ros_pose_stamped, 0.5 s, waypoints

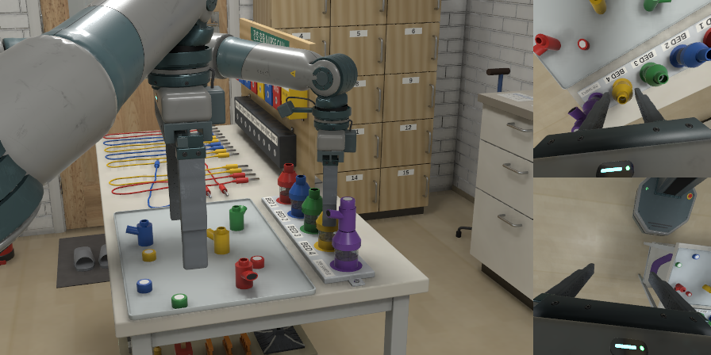R 446 -348 251, 0 0 -100, 0 100 0, 128. L 755 81 80, 0 0 -100, 33 95 0, 59. Base. Camera 379 -1044 540, 21 93 -31, 97 -23 -1
right_pose: {position: {x: 0.4456, y: -0.3483, z: 0.2506}, orientation: {x: 0.000, y: -1.000, z: 0.000, w: 0.001}}
right_gripper: {position: 0.1280}
left_pose: {position: {x: 0.7547, y: 0.0812, z: 0.0798}, orientation: {x: -0.165, y: -0.986, z: 0.002, w: 0.002}}
left_gripper: {position: 0.0588}
base: {forward: 0.0000, left: 0.0000, turn_left: 0.000}

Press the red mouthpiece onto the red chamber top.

right_pose: {position: {x: 0.4455, y: -0.3484, z: 0.2507}, orientation: {x: 0.000, y: -1.000, z: 0.000, w: 0.002}}
left_pose: {position: {x: 0.7194, y: 0.0608, z: 0.1522}, orientation: {x: 0.031, y: -1.000, z: 0.001, w: 0.001}}
base: {forward: 0.0000, left: 0.0001, turn_left: 0.000}
